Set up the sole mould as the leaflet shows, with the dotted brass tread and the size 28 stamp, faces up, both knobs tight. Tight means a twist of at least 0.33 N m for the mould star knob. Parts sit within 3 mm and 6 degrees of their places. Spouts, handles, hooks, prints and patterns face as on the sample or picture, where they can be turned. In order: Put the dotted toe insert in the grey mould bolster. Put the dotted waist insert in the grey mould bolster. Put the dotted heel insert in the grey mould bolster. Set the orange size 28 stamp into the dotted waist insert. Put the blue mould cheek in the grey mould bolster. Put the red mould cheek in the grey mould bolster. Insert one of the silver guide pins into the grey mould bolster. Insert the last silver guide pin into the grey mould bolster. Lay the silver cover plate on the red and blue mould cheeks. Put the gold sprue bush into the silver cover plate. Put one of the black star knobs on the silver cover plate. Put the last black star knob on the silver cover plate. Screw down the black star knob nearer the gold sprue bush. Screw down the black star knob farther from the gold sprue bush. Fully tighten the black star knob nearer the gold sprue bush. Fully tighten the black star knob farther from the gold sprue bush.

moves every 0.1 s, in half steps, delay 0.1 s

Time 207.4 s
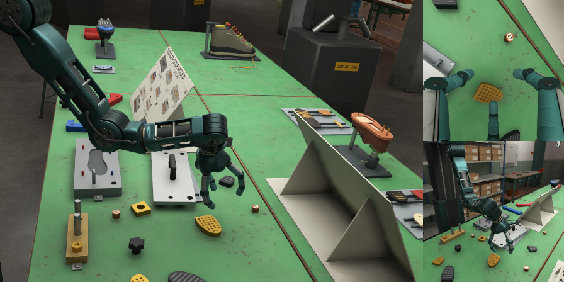C526 R523668501530595500541487410082t500451652i543525652m457525652e448622493

R479528463502512534500
R481528467501510532500
R487528475501508522500
R492524486501504513500
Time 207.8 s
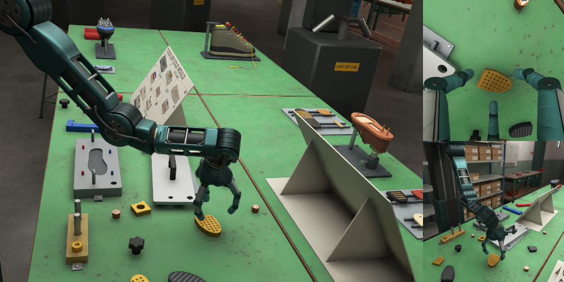C526 R518675492503600500535498406082t500451652i543525652m457525652e458613487

R496514495
R497504499
hold
hold
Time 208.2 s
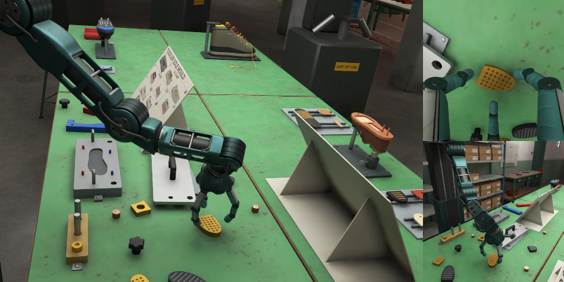C526 R517678491500600500534500406082t500451652i543525652m457525652e459611487

R503512501
R504524500
R504528500
R502528499
